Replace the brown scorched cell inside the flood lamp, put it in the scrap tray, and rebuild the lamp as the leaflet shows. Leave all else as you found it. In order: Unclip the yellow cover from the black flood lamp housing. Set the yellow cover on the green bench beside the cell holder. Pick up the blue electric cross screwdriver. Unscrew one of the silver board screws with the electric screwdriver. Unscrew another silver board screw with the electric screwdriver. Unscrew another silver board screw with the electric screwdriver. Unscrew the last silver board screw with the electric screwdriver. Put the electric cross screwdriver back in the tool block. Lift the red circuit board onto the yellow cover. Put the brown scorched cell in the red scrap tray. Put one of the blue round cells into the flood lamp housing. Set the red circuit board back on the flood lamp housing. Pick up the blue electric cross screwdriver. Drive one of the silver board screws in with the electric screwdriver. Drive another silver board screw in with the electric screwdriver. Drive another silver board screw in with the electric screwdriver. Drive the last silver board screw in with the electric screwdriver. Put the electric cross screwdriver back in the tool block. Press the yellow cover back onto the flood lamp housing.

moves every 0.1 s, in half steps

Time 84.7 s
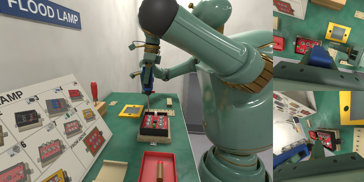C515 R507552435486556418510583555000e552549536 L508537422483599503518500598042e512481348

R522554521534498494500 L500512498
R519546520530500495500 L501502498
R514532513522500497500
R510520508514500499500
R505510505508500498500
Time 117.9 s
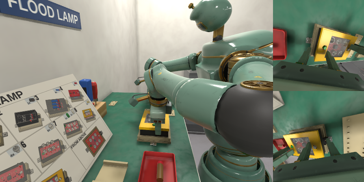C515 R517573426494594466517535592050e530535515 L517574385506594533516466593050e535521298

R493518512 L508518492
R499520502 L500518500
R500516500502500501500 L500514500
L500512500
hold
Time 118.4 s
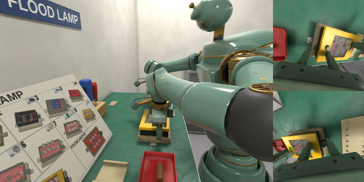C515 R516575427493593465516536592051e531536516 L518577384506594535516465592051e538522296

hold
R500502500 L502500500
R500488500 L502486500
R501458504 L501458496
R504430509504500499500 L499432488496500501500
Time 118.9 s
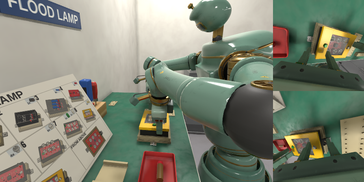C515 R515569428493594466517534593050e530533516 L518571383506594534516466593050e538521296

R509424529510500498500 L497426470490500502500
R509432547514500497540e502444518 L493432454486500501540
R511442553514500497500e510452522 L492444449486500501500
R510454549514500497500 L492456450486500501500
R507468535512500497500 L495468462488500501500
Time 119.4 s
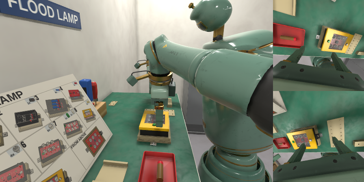C515 R518554440495597477517523596090e532519521 L516555372504597523517477596090e542514294

R505482521 L497482478
R503490512 L498492490496502501500
R501496504502500500500 L499496496
hold
hold
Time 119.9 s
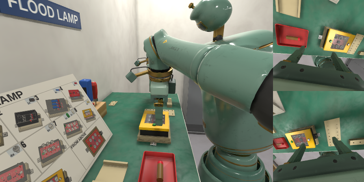C515 R518552442496598480517521596090e532516522 L515554370504598521518479596090e543513293

hold
hold
hold
hold
hold
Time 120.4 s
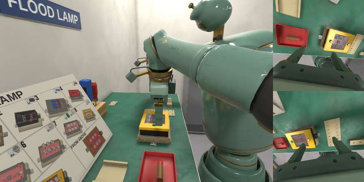C515 R518552442496598480518521596090e532516522 L515554370504598520517479596090e543513293

hold
hold
hold
hold
hold
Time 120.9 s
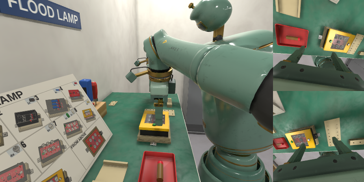C515 R518552442496598480518521596090e532516522 L515554370504598520517479596090e543513293

done
